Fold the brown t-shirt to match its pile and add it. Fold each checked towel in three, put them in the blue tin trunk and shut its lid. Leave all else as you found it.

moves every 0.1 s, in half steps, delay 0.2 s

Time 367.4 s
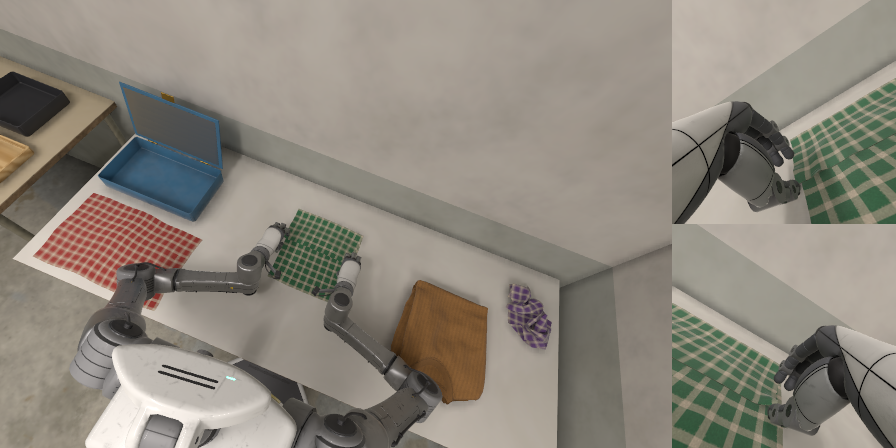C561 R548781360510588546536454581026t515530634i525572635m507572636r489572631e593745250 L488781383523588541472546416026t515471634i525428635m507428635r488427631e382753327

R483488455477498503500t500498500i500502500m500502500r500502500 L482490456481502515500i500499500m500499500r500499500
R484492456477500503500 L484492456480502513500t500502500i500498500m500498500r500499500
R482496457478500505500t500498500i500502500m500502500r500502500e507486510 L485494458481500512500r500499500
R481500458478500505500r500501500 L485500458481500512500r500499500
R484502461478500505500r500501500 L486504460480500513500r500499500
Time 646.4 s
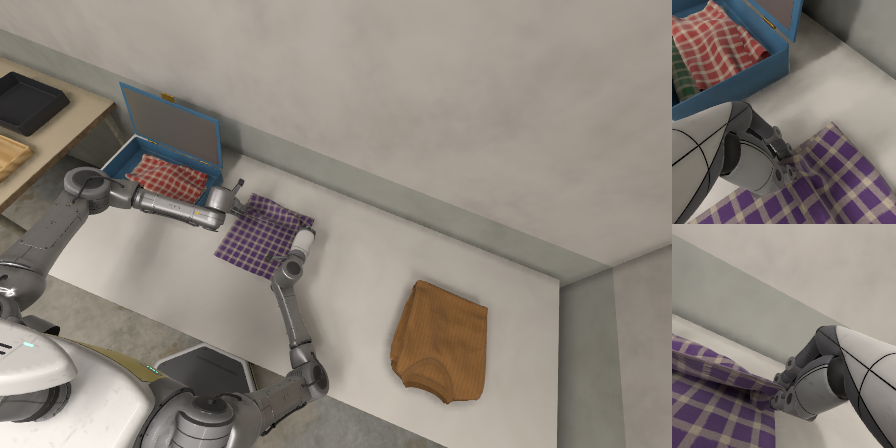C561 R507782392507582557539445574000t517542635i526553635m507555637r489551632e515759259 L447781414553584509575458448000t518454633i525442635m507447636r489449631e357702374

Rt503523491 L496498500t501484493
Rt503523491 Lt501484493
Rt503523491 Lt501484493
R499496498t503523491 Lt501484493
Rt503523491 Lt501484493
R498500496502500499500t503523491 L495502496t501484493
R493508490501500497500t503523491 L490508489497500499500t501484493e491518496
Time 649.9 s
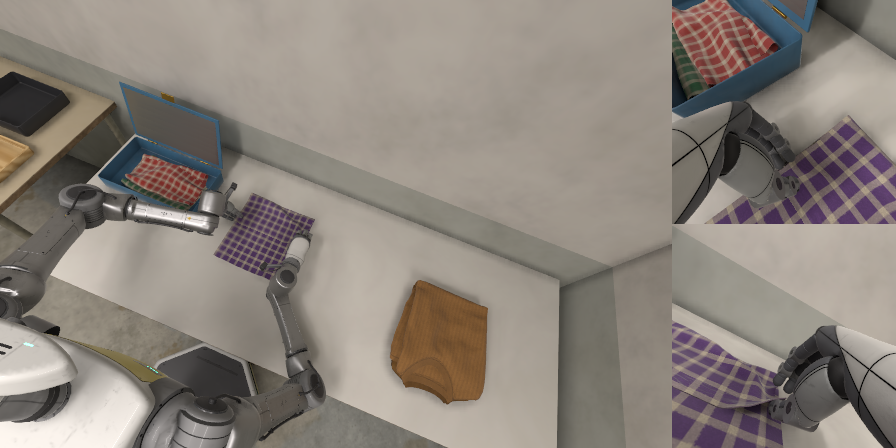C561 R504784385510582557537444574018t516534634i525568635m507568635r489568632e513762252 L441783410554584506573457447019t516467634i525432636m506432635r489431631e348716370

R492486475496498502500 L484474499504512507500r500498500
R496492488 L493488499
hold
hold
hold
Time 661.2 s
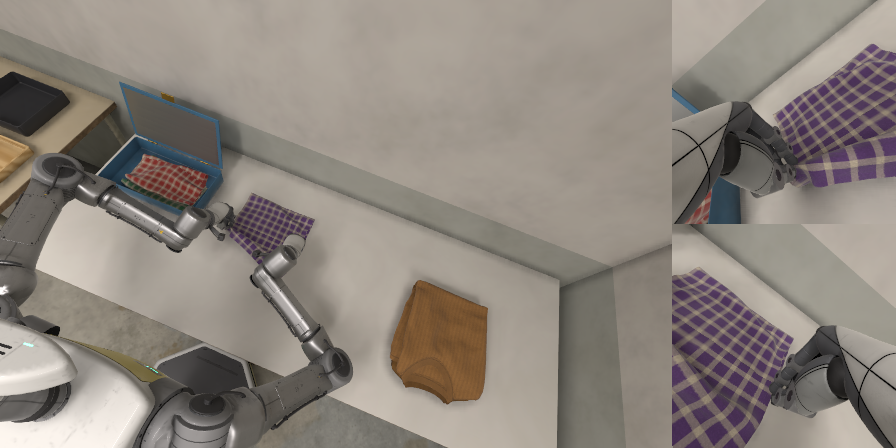C561 R497773367501600502536498593000t518546634i525556636m506554635r489555632e530744266 L437773391500600501464501407000t518452632i526440636m507441635r489446632e343692376

Lt501486494
L499498498t501486494
Lt501486494
Lt501486494
Lt501486494
Lt501486494
Lt501486494
Lt501486494
Lt501486494
Lt501486494
Lt501486494
Ri500497499 Lt501486494
Rt500502499 Lt501486494
Ri499498499 Lt501486494
Ri499498499 Lt501486494
Rt501503499i499497499m500500501 Lt501486494
Rt501504499m500499500 Lt501486494
Rt501503499m500500499 Lt501486494
Ri499497499m500501500 Lt501486494
Lt501486494
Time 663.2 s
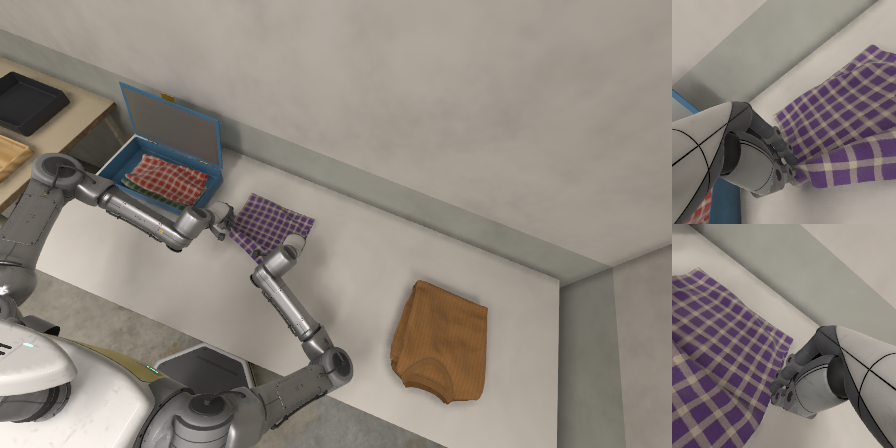C561 R497773367501600502536498593000t518546634i526556636m506553634r489555632e530743266 L437773391500600501464501407000t518452632i526440636m507441635r489446632e343692376

Lt501486494
Lt501486494
Lt501486494
Lt501486494
Lt501486494
Lt501486494
Lt501486494
R498498496500502500500i500498499 L498500496t501486494
R492502488500508500500t500500499i500500499m500502500r500502500 L495506491t501486494
R485506479500514500500t500498500i500501500 L494512485t501486494
R481508476500516500500t499493500i500505500m500507501r500506500 L494514483t501486494e502508499
R482508478500516500500t499495501i500503500m500504501r500503500 L494514483t501486494
R483510480500514500500t499494501i500505500m500506501r500505500 L493514486t501486494
R485510479500514500500t500498500i500502500m500502500r500502500 L494514488t501486494
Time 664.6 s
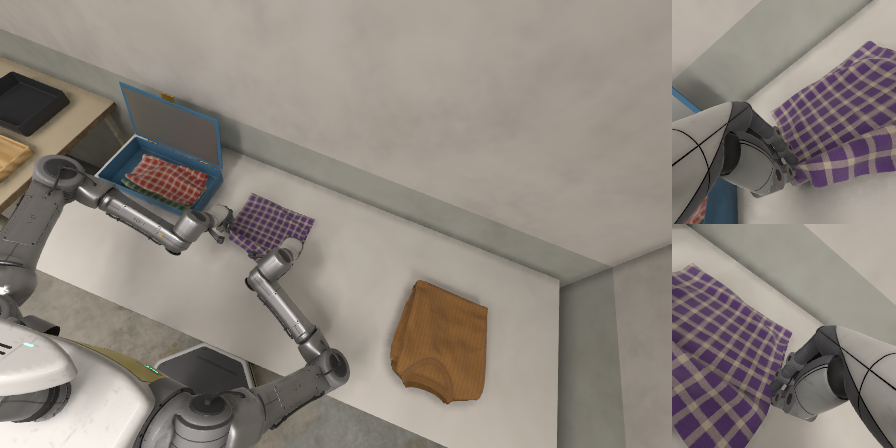C561 R495774364500600502544498590000t517544634i526558636m506556635r489558632e527746265 L436775389500600501464501407000t518452632i526440636m507441635r489446632e343693376

R485510481500514500500t499496500i499505500m500505500r500505500 L494510489t501486494
R484512481500512500500t500499500i499501500m500501500r500501500 L496510488t501486494
R486512482499512498500t499497500i499503500m500504500r500504500 L496510488t501486494
R487510484499512498500t500499500i500501500m500502500r500501500 L494508489t501486494
R487510484500510500500t499496500i500504500m500505500r500505500 L495506491t501486494
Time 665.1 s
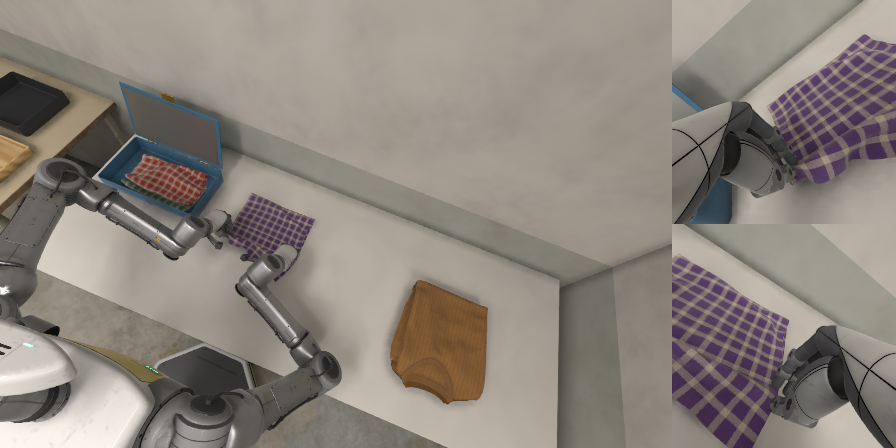C561 R491777359500600502554498584009t516538634i525564636m506563635r489563632e522752264 L435778386500600501464501407000t518452632i526440636m507441635r489446632e343696375

R487512484500510500500t500499500i500501500m500501500r500501500 L496508493t501486494
R488514486500510500500t499496500i500503500m500503500r500504500 L498508492t501486494
R492512488500508500500t499494500i500506500m500506500r500506500 L496506493t501486494
R494506492t499491500i500509500m500509500r500509500 L497502495t501486494
Rr500507500 Lt501486494
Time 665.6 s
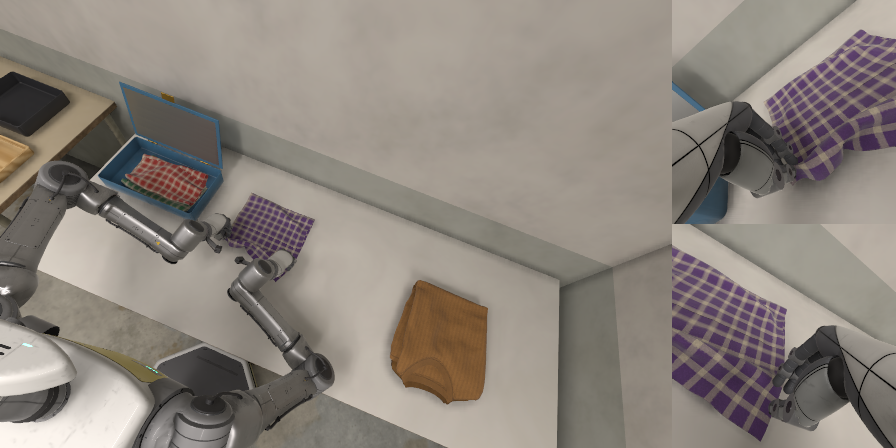C561 R488781355501600502563498578016t516534634i525567636m506567636r489567632e518756263 L434781384500600501464501407000t518452632i526440636m507441635r489446632e343699375

Ri500504500m500504500 Lt501486494
Lt501486494
Lt501486494
Lt501486494
Lt501486494
Lt501486494
Lt501486494
Lt501486494
Lt501486494
Lt501486494
R499504498500502500500 Lt501486494
R497516499e499500503 Lt501486494
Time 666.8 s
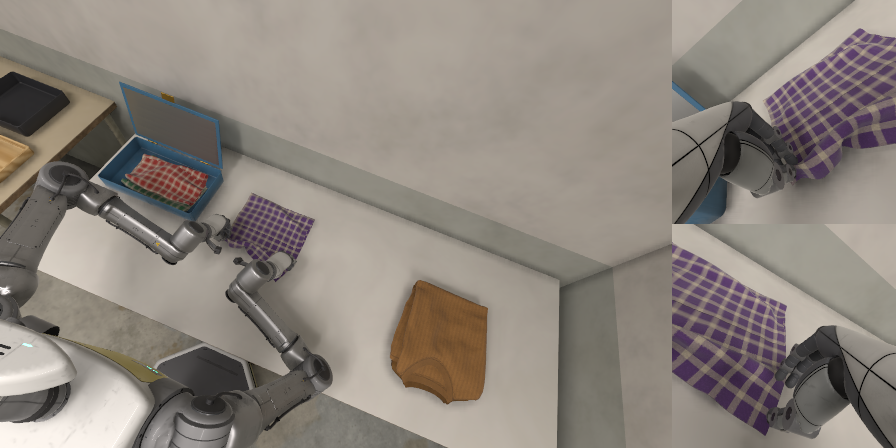C561 R487782354501600502564498577034t514526634i525576636m506576636r489576632e517756262 L434782384500600501464501407000t518452632i526440636m507441635r489446632e342699374

R494524501 Lt501486494
R494524501 Lt501486494
R493526499500502500500 Lt501486494
R493526499 L501498497t501486494
R495520498 Lt501486494
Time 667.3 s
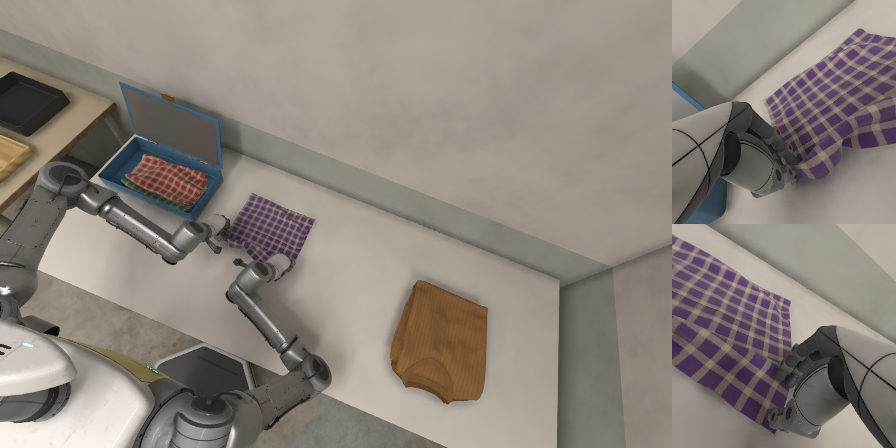C561 R486787355501600501565498576034t514526634i525576636m506576636r489576632e516757262 L434782384500600501464501407000t518452632i526440636m507441635r489446632e342699375

Lt501486494
Lt501486494
Lt501486494
Rt500498500 Lt501486494
R500504500t500501500i500498500m500498500r500498500 Lt501486494
R501504502 Lt501486494
R501504502t501503500i500497500m500497500r500497500 Lt501486494
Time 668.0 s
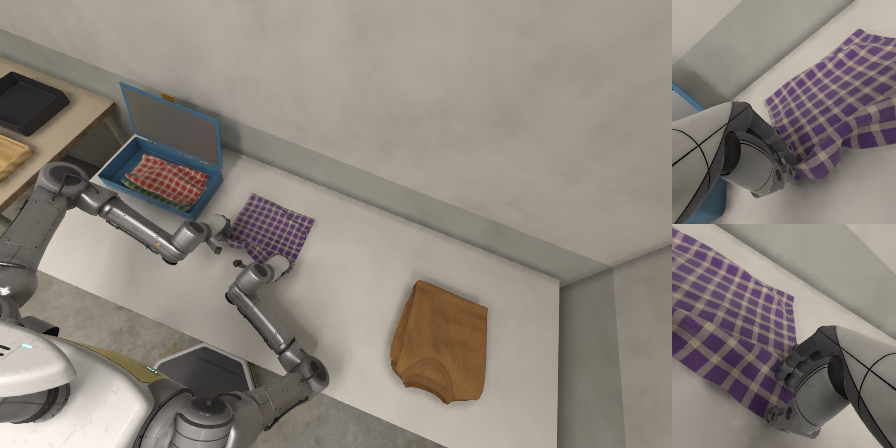C561 R485790355501600501565499576034t515526634i525576636m506576635r489576632e515758261 L434782383500600501464501407000t518452632i526440636m507441635r489446632e343699375

R503504501t501507499i500496499m500498499r500495500 Lt501486494
R504504503t501515497i499492498m500496499r500494500 Lt501486494
R504504503t502521495i499489497m500495499 Lt501486494
Rt501517496m500495499r500497500 Lt501486494
R503500501t500510497i500494498m500496499r500497500 Lt501486494
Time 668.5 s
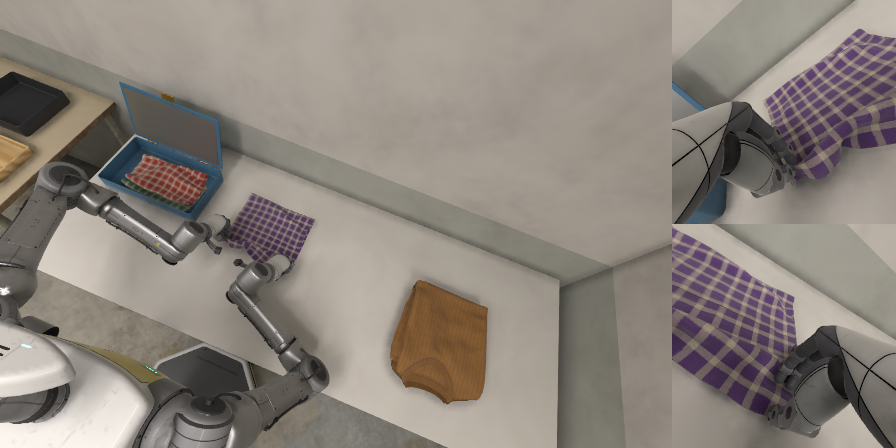C561 R486790355501600501565499576024t515531633i524570635m506572635r489571632e515758262 L434782383500600501464501407000t518452632i526440636m507441635r489446632e343699374

Rt499505498i500496499m500496499r500496500 Lt501486494
Rt499504499i500496500m500497500r500496500 Lt501486494
R500500500t499504499m500497500 Lt501486494
Rt499505498i499495499m500497500r500498500 Lt501486494
R500500500t500507498i499494499m500496500r500497500 Lt501486494
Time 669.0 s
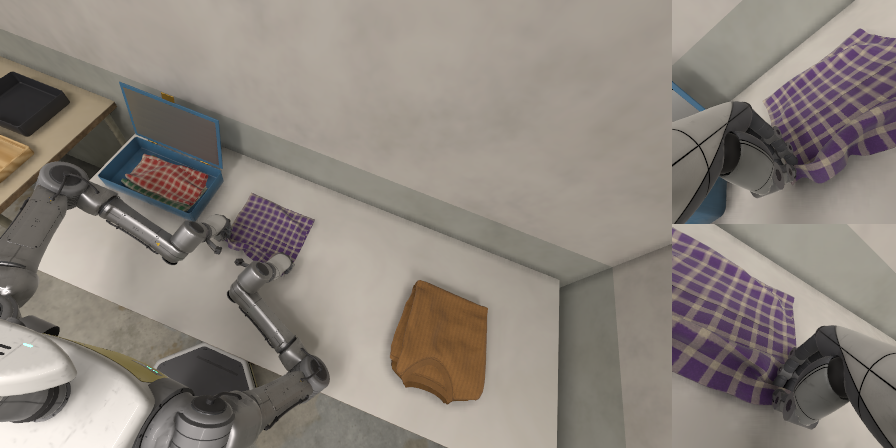C561 R486791356501600501565498576002t518546630i524562633m506566633r489566632e515758262 L434782383500600501464501407000t518452632i526440636m507441635r489446632e343699375

Rt500508498 Lt501486494
R502500499t500508497i500494498 Lt501486494
Rt500510497i500493498m500496499r500498500 Lt501486494
Rt500510496i499492497r500498500 Lt501486494
R500500500t500510496 Lt501486494
Rt500511496m500496499r500498500 Lt501486494
Rt500511496 Lt501486494
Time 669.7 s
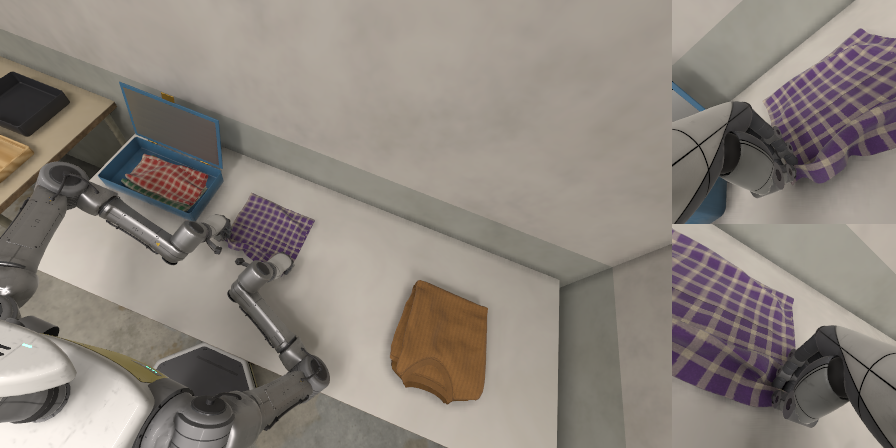C561 R487790357501600502565498576000t518545631i524561634m506562634r489560632e515758262 L434782383500600501464501407000t518452632i526440636m507441635r489446632e343699375

Rt500511496 Lt501486494
Rt500511496i499491497 Lt501486494
Rt500511496 Lt501486494
Rt500511496 Lt501486494
Rt500511496m500496499 Lt501486494
Rt500511496 Lt501486494
Rt500512496i499490497r500499500 Lt501486494
R504492503500496500500t500512496 L500498500t501486494
R507480505500490500500t501512495m499496498 L500496500t501486494
R511474508500488500500t501513495i498489496m499495498r500499500 L500494500t501486494
R511472508500488500500t501513495e525476509 L500494500t501486494
R512472510500488500500t501513495 L501492502t501486494
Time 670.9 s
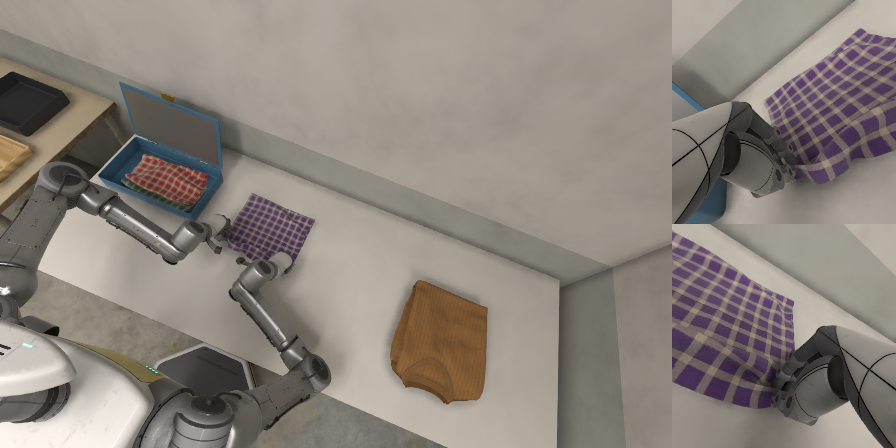C561 R488789358501600502563498578000t518545632i525561635m507562635r489557632e517757262 L434782384500600501464501407000t518452632i526440636m507441635r489446632e343699375

R512474510500486500500t501513495 L500492504t501486494
R512476510500486500500t501513495 L500490504t501486494
R511474512500488500500t501513495 L503488505t501486494
R512476514500488500500t501513495 L504486507t501486494e506486503
R512476514500488500500t501513495 L504482512t501486494e506484503
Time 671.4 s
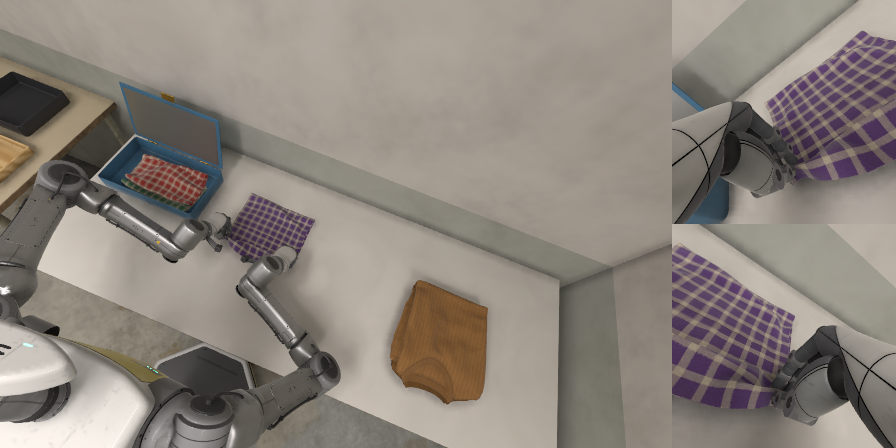C561 R491783360501600501554498584000t518545632i524561635m506561635r489557632e523751264 L434780385500600501464501407000t518452632i526440636m507441635r489446632e342698375

R513476516502488499500t501513495 L506480515t501486494e502482504
R512478514502488499500t501513495m500495498 L505480513t501486494e504486503
R508486507t501513495 L502486508t501486494e501490502
R503492501501498502500t501513495r500499500 Lt501486494
Rt501513495 Lt501486494
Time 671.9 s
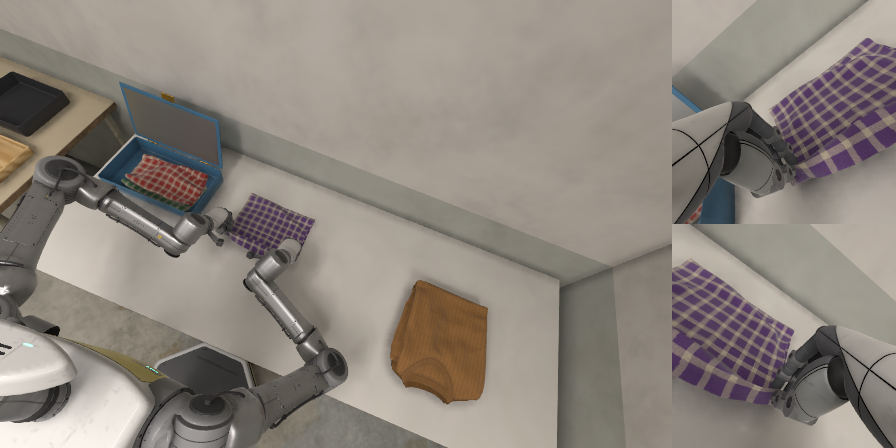C561 R494776365501600502543498590000t518545632i524561635m506561635r489557632e527746266 L436776388500600501464501407000t518452632i526440636m507441635r489446632e343694376

Rt501513495 Lt501486494
Rt501513495 Lt501486494
Rt501513495 Lt501486494
Rt501513495 Lt501486494
Rt501513495 Lt501486494
Rt501513495 Lt501486494
Rt501513495 Lt501486494
Rt501513495 Lt501486494
R502488508499498498500t501513495 L504488507t501486494
R507474519499494498500t501513495 L507474519t501486494
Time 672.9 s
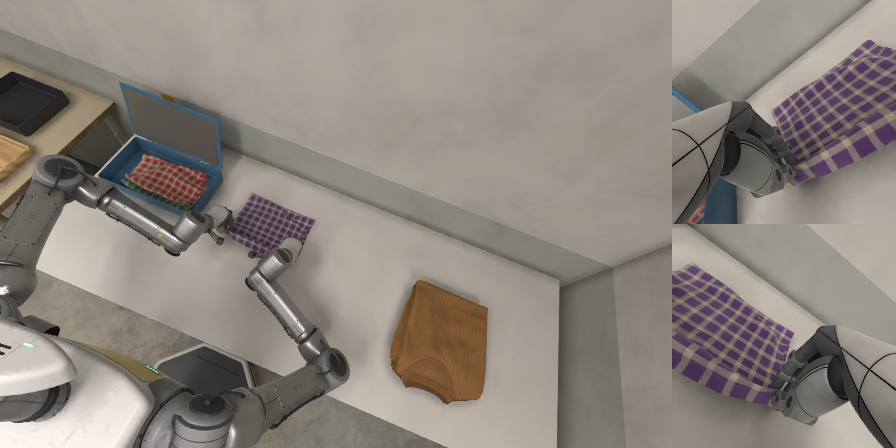C561 R495776365500600502543498590000t518545632i524561635m506561635r489556632e528746266 L436775389500600501464501407000t518452632i526440636m507441635r489446632e343693376

R511466526500494500500t501513495 L509468527t501486494
R511470526501494502500t501513495 L509470527t501486494
R512474528500494500500t501513495 L510474528t501486494
R512480528t501513495 L508480529t501486494
R511484530502496499500t501513495 L510486528t501486494e513484503
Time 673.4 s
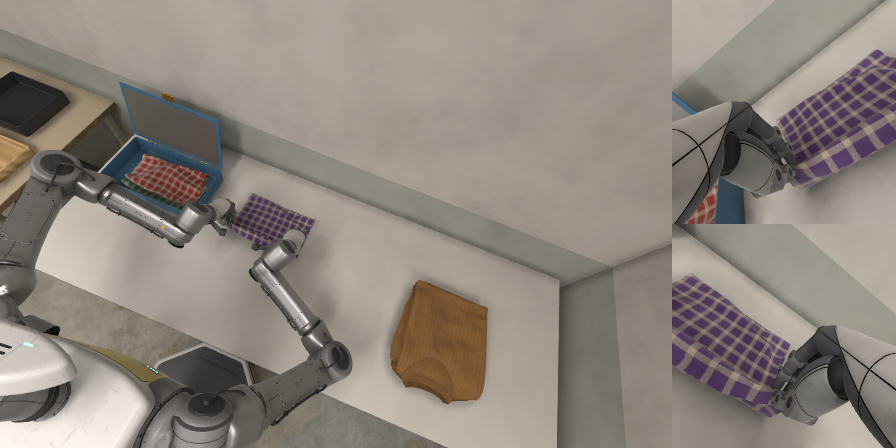C561 R497770371500600502538498592000t518545632i524561635m506561635r489556632e529742270 L438769395500600501464501407000t518452632i526440636m507441635r489446632e344689376

R511490530t501513495 L511490530t501486494
R513496529t501513495 L511496530t501486494
R512502532498500501500t501513495 L512502532t501486494
R511508535t501513495 L513508534500500500500t501486494
R511512535498500501500t501513495e491488527 L511514535498500501500t501486494
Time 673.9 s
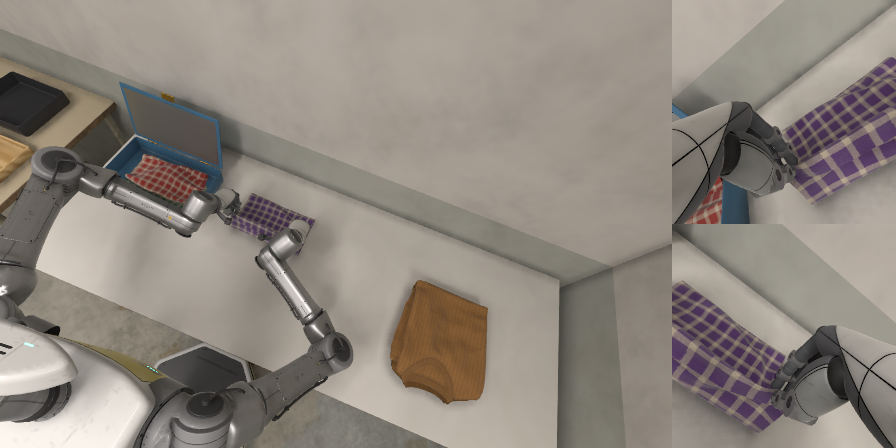C561 R501768379501600501536498593000t518545632i524561635m506561635r489556632e529738276 L441767403500600501464501407000t518452632i526440636m507441635r489446632e347686377

R513516534498500501500t501513495 L511518535496500500500t501486494
R514518531498500501500t501513495 L512518532t501486494
R510522528496500502500t501513495 L511518530498500501500t501486494
R510520528t501513495 L512520528498500501500t501486494
R509520527498500501500t501513495 L509522527496500502500t501486494e530510498
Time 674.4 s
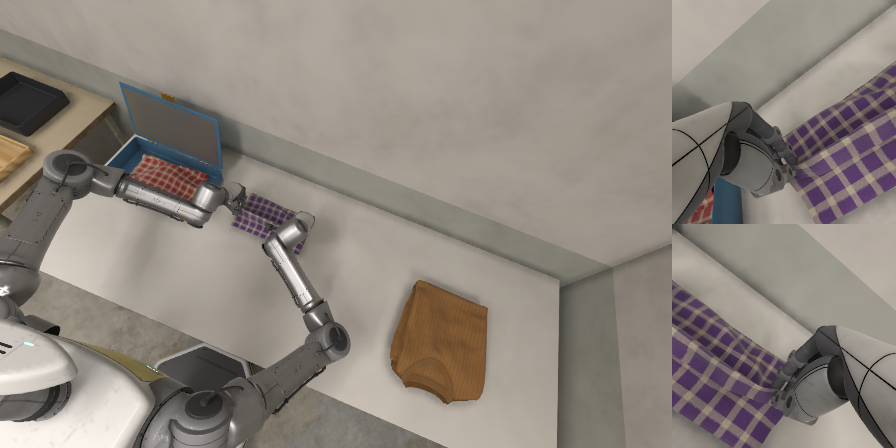C561 R504772389499600498536502593000t518545632i524561635m506561635r489556632e527736282 L445772412499600498464498407000t518452632i526440636m507441635r489446632e352689377

R510522524496500502500t501513495 L508524525496500502500t501486494e528510497
R507524523496500502500t501513495 L508522525496500502500t501486494e529518496
R509526522496500502500t501513495 L509526522496500500500t501486494e529520496
R506518515t501513495 L506518515t501486494
Rt501513495 L500508504500500500500t501486494
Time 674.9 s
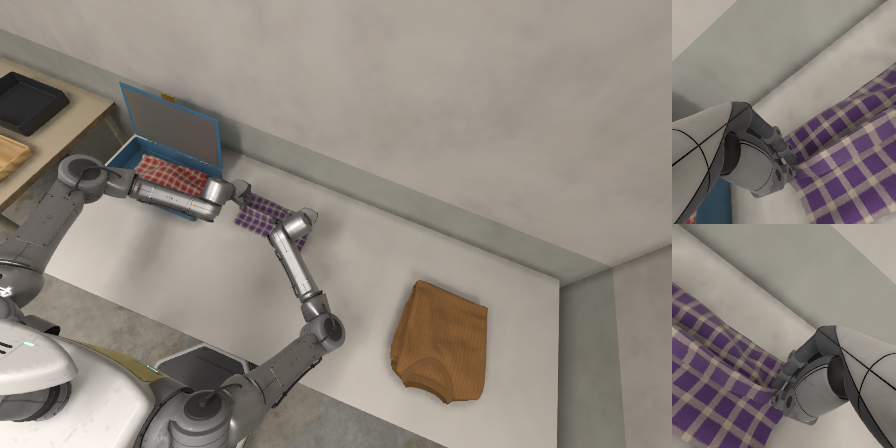C561 R507779396497600494536506593000t518545632i524561635m506561635r489556632e523735288 L448779420497600494464493407000t518452632i526440636m507441635r489446632e358692376

Rt501514495 L499498498t501486494
Rt501514495 Lt501486494
Rt501514495 Lt501486494
Rt501514495i499488496 Lt501486494
Rt501514495 Lt501486494
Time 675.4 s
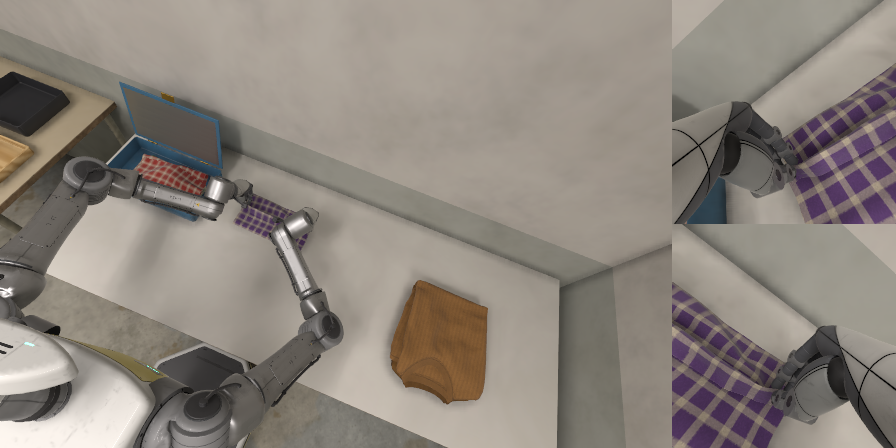C561 R507781397497600494536507593000t518546633i524561636m506561635r489556632e522735290 L448781421497600493464493407000t518452632i526440636m507441635r489446632e361693376

R501502502t501514494i498487495r500499500 L499502503t501486494
R501510506497500499500t501514494m500494498 L501508506498500501500t501486494
R503514510496500500500t501514494 L503514510t501486494
R504516512t501514494 L506516511498500501500t501486494
R504516512498500501500t501515494 L506516511498500501500t501486494
R503514510498500501500t501515494 L506514511498500501500t501486494
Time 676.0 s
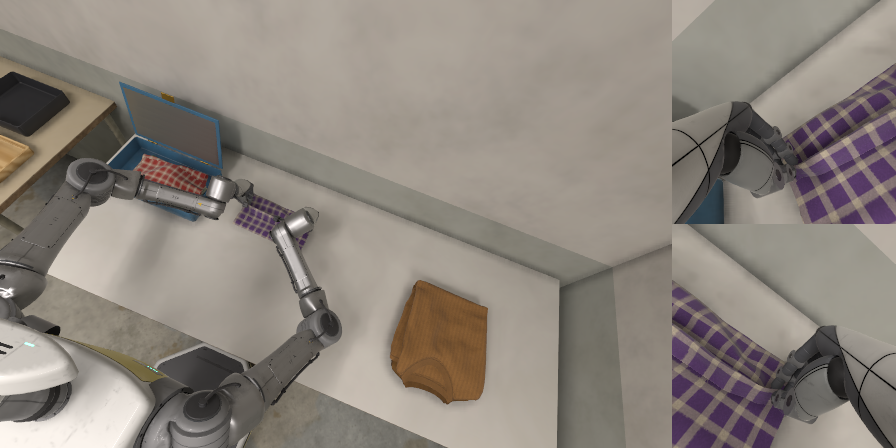C561 R508783399497600492536508593000t518545633i525561636m506560635r489555632e521735292 L449783423497600492464492407000t518452632i526440636m507441635r489446632e362695376

R503508505t501515494 L504508507498500501500t501486494
R501502502t501515494 L501502502t501486494
R499498498500500500500t501515494 Lt501486494
Rt501515494 Lt501486494
Rt501515494 Lt501486494
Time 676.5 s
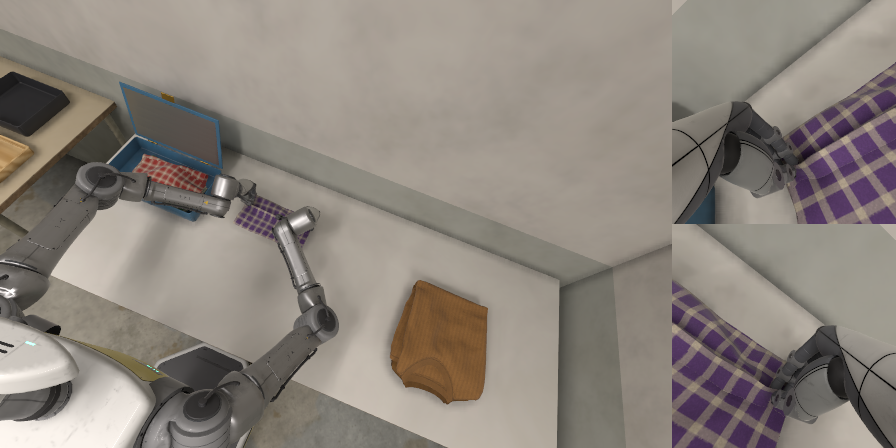C561 R509786401496599491536510593000t518545633i525561636m506560635r489555632e518735294 L450786425496599490464489407000t518452632i526440636m507441635r489446632e366697375

Rt501515494 Lt501486494
R500498500t501514494 Lt501487495
Rt500509497i499491497m500496498r500502500 L499498498t500492497i497509497m500502499r500497500
R498496501t499500500i500498499m500500499r500506500 L500498500t499502500i498503498m500499500r500494500
Rt498492502i500504500m500504500r500508499 L500496500t498511502i499496500m500494501r500489500
R500496500t499493502i500502500m500503500r500506500 Lt498508502i500499500m500497501r500494500
R499494498t498490501i500506500m500505500r500507500 L497494499t498510501i500495500m500495500r500494500
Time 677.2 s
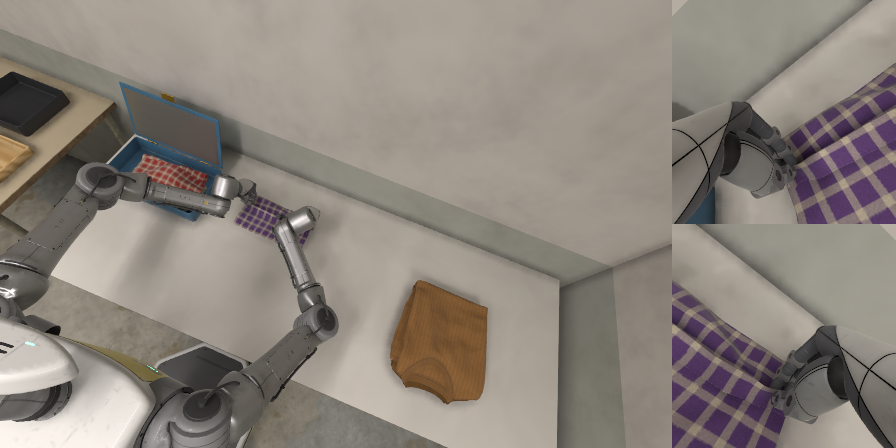C561 R509786402496599490536510593000t518545633i525561635m506561635r489558631e518734294 L450786426496599490464489407000t518454633i525439636m507441635r489442631e366697375

R499492498t499497500i500501500m500501500r500503500 L497492499t499503501i500498500m500499500r500498500
R499492498t499496500i500504500m500504500r500505500 L499492498t499505500i500495500m500495500r500495500
R499490498t500499500i500501500m500502500r500502500 L498490496t500501500i500499500m500498500r500498500
R497482495t499496500i500505500m500505500r500505500 L497482495502500499500t499504500i500496500m500495500r500496500
R496472493502500499500t500499500i500501500m500501500r500501500 L496472493t500501500i500499500m500499500r500499500
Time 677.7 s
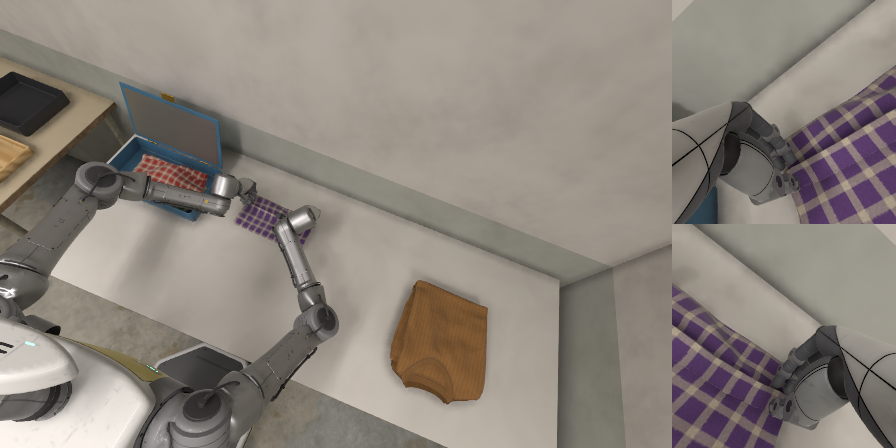C561 R509785402496599491536510593015t516535634i525566635m506566635r489567631e518734295 L450785426496599490464490407015t516465635i525434636m507434635r489434631e366696375

R496466488505500497500t499496500i500504500m500504500r500504500 L497466490504500498500t499504500i500496500m500496500r500496500
R495466487505500497500t500498500i500501500m500501500r500501500 L497466486505500497500t500501500i500499500m500499500r500499500e490480503
R493474481506500499500t499495500i500505500m500505500r500504500 L493474481506500499500t499504500i500496500m500496500r500496500
R491480478508500498500t500499500i500501500m500501500r500501500 L492482475508500498500t500501500i500499500m500499500r500499500
R489488470508500498500t499496500i500504500m500504500r500504500 L489488470507500496500t499504500i500496500m500496500r500496500
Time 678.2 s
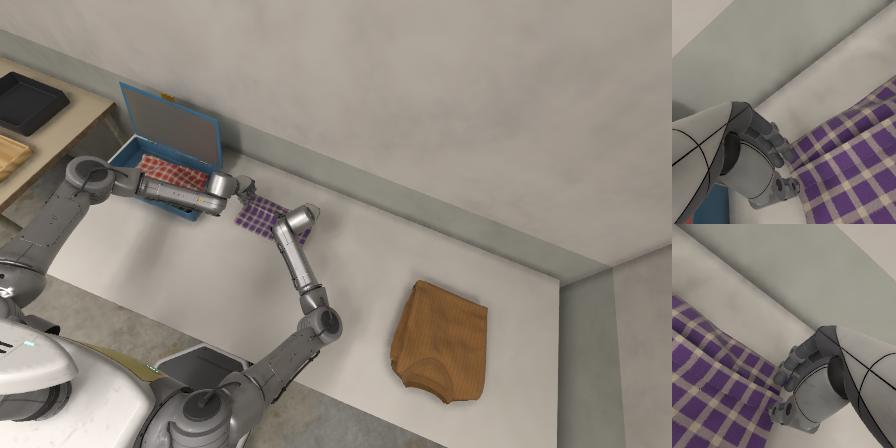C561 R509778400498600494536507593023t515531634i525570635m506570635r489571631e521733293 L450778424498600494464493407021t515468635i525431636m507430635r489430631e363692376

R485488467507500496500t500499500i500501500m500501500r500501500e516512474 L489488465509500495500t500501500i500499500m500499500r500499500
R483492464509500495500t499496500i500505500m500504500r500505500 L487492462509500495500t499504500i500496500m500496500r500496500
R485494463509500495500t500499500i500501500m500501500r500501500 L485496463509500495500t500501500i500499500m500499500r500499500
R484502461510500497500t499496500i500504500m500504500r500504500 L485500463510500497500t499504500i500496500m500496500r500496500
R484508461510500497500t500499500i500501500m500501500r500501500 L486510460510500497500t500501500i500499500m500499500r500499500e487516497
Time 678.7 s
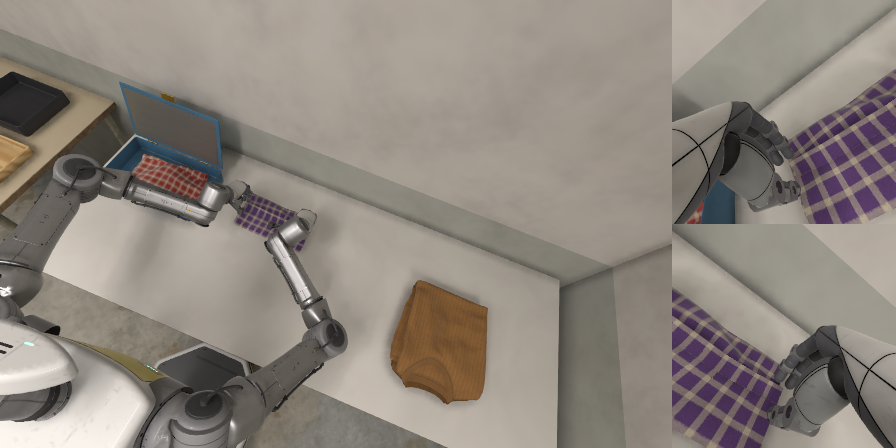C561 R505775392501600502536497593032t515527634i525575635m506575635r489575631e525737285 L447775416501600502464502407030t515472635i525427636m507426635r489426631e355692376

R485518458510500497500t499496500i500504500m500504500r500504500 L485520458510500497500t499504500i500496500m500496500r500496500
R484520461510500497500t499493499i500506500m500506500r500506500 L485520463509500495500t499506500i500494500m500494500r500494500
R489514474505500497500t499493500i500506500m500506500r500506500 L490514476t499507500i500493500m500493500r500493500
L495504491502500499500i500495500
L499500498
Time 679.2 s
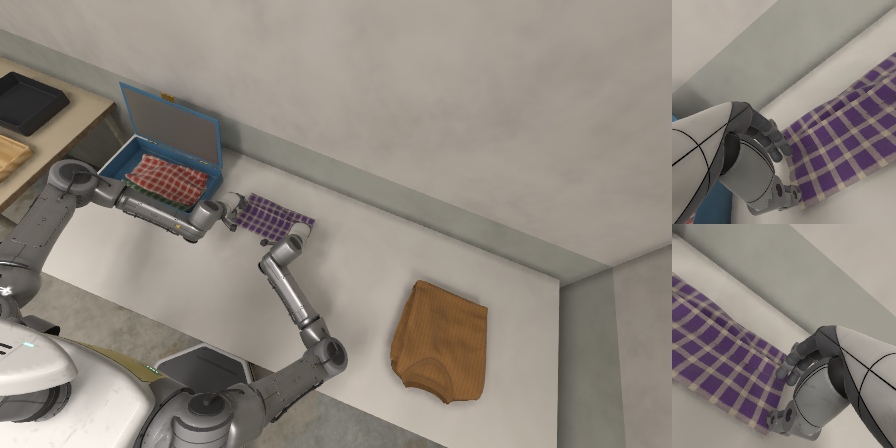C561 R502778383504599511536489593041t514523634i525579635m507579635r489580631e526744273 L444778407504599511464511407038t514476635i525422636m507421635r489421632e350697375

hold
R499500498 L499500498
R498510496 L498508496
R498520496i500501500m500501500r500501500 L498518496t500501500
R498524496 L499524498i500499500r500499500
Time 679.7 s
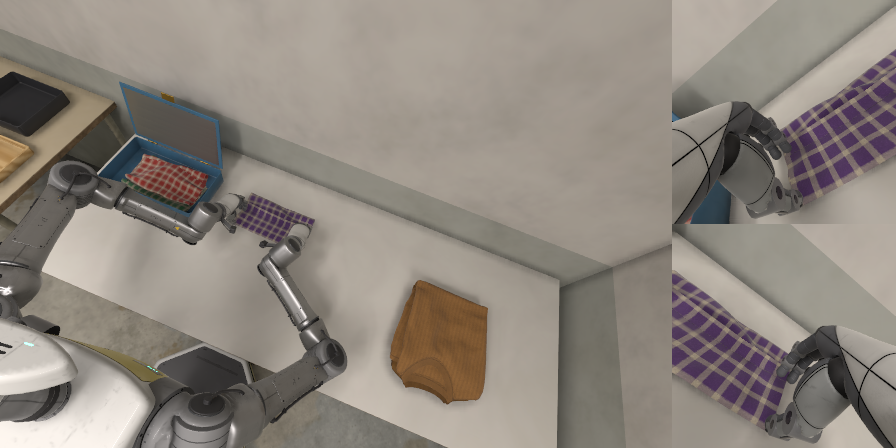C561 R502779383504599511536488593049t513518634i525583635m507583635r489584631e526744272 L444779406504599511464512407048t513481634i525417636m507417635r489416632e349698375

R499524498 L499524498
R499524498 L499524498m500499500e510514497
R498522496 L498522496
R498522496 L498522496
R498520496e497504499 L498520496
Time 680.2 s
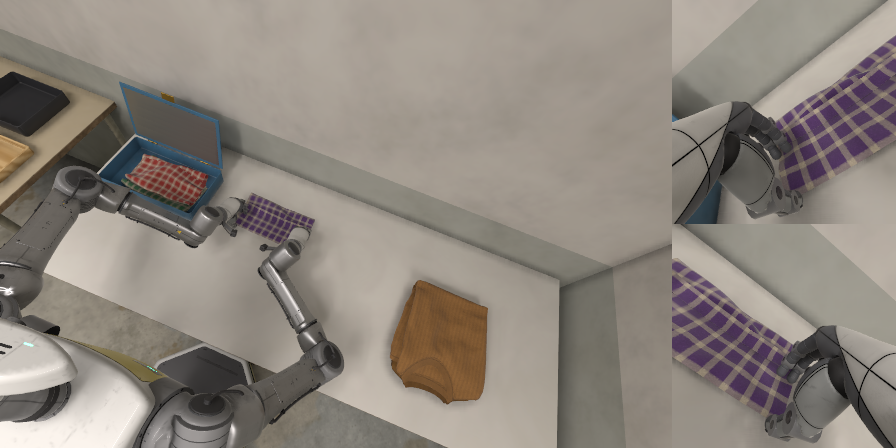C561 R502786382504599511536488593050t513518634i525584635m507584635r489584631e524747271 L444786406504599511464512407049t513482634i525416636m507416635r489416632e350702374

R498512496 L499512498
hold
hold
Rt500499500 Lt500501500
Rt500501500i500498500m500498500r500498500 Lt500499500i500502500m500502500r500502500
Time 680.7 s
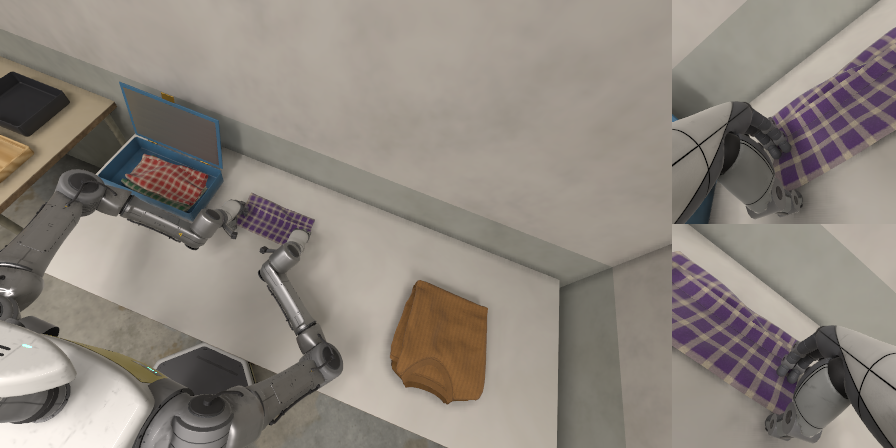C561 R501789382504599511536488593049t513519634i525584635m507584635r489584631e524748270 L444789406504599511464512407049t513482634i525416636m507416635r489416632e351705374

R500504500t500504499m500499500r500495500 L500502500t500495500i500503500m500501500r500505500
Rt501509499i499495500m500498500r500494500 Lt501490498i500505499m500503499r500506500
R501504502t501517497i499492499m500496499 L501502502t501482497i499509499m500504499r500505500
Rt502523495i499488498m500494499r500497500 Lt502479495i499511498m499507499r500504500
Rt501518496m500494499r500497500 Lt501487497r500503500
Rt498488503i501505501m500501501r500502500 Lt498512502i501495501m500499501r500497500
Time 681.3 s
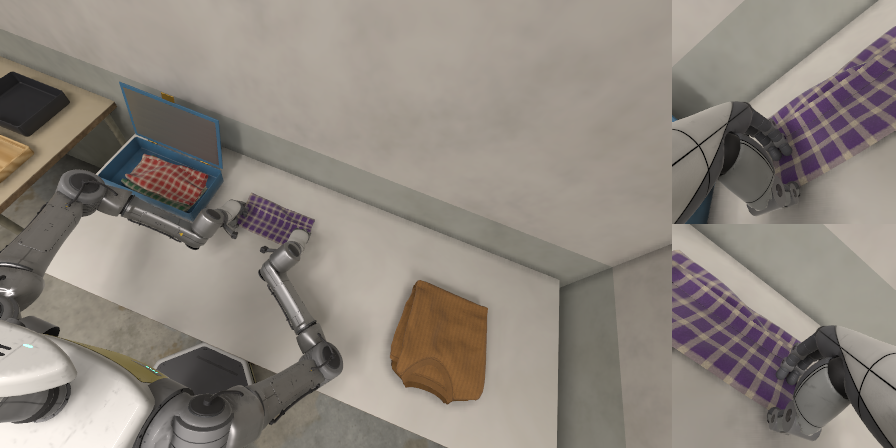C561 R502790382504599511536489593033t515530633i524577635m507580635r489578631e524748270 L444790406504599511464512407031t516469632i524424635m507420635r489422632e351705374

hold
Rt497486503i501505501m500500501r500499500 Lt498512503i501495501m500500501r500499500
Rt498491501r500499500 Lt499504501
R500502500t499496501i500499500m500499500 L500500500t500501501i499500500m500501500r500501500
Rt500499501i500497500m500498500r500498500 L499500503t500499501i500503501m500503500r500503500
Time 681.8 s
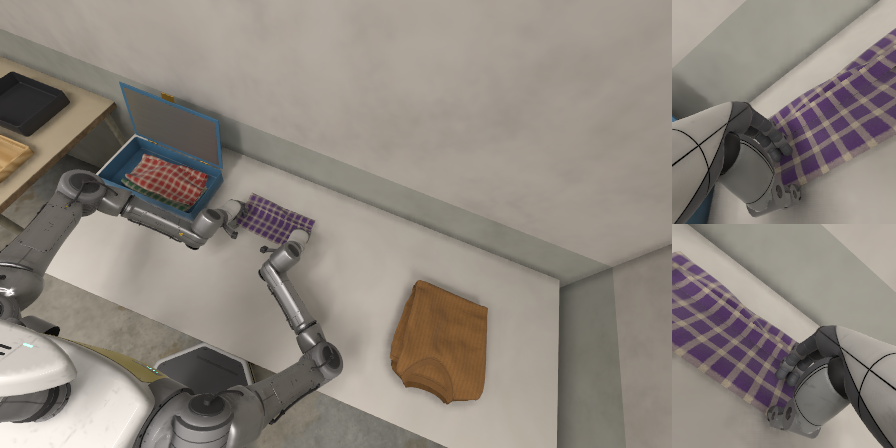C561 R502789382504599511536488593035t515527634i525578635m507578635r489578631e523748270 L444789406504599511464512407037t514475634i525422635m506422635r489421632e351705374

Rt500502500i500499500m500499500r500495500 Lt500496500i500501500m500501500r500506500
R500504500t501508498i499496499m500497499r500494500 Lt501488498i500505499m500503499r500506500
R500504500t500501500i499500500m500499500r500499500 Lt500498500i500502500m500501500r500501500
Rt500506499i500496500m500498500r500498500 L500500500t500501500i500499500r500501500
Rt501512497i500493499m500496499 Lt500496499i500503500m500502500r500503500
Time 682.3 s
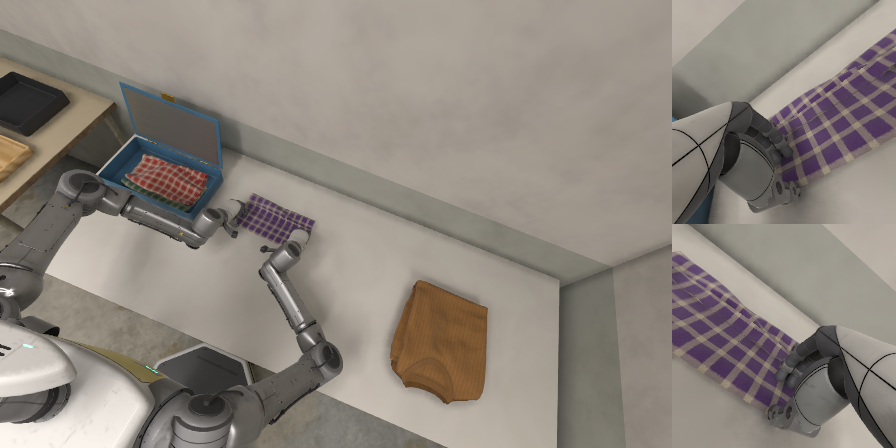C561 R502790383504599511536488593028t515531633i524574635m506575635r489573631e523748271 L444789407504599511464512407027t515469634i525426635m506425635r489427632e351705374

Rt501519494i499488497m500494498r500497500 Lt501487497i499508498m500505499r500504500
R500500500t501515496m500494499r500497500 Lt501486496i499509498
Rt499505499i500497499m500497500r500497500 Lt500491498m500504499r500503500
Rt499501500i500498500m500498500r500497500 Lt500494498i500504499m500503499r500503500
Rt498500501m500498500r500497500 L500498500t499498500i500502500
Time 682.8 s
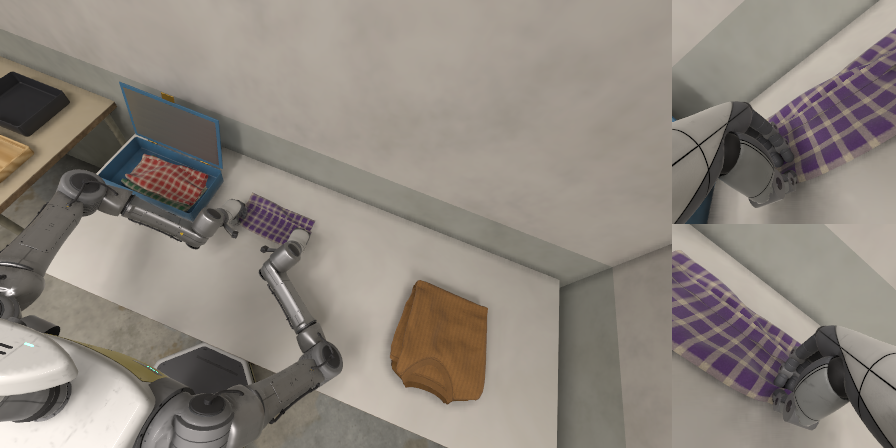C561 R502790383504599511536488593004t518546629i524564633m506569634r489570631e523748271 L444790407504599511464512407010t517458631i524434634m506430634r489430632e351705374

Rt499505499i500496500m500497500r500497500 Lt500492497i500505499m500504499r500502500
R500498500t499505499m500497500 Lt500493498i500505499r500502500
Rt499504499m500497499r500497500 Lt499495499m500503500r500502500
Rt499507498i499494499m500496499r500497500 Lt499494498i500504499m500503500r500502500
Rt499506498 L500498500t497514505i501494503m500497502r500499500
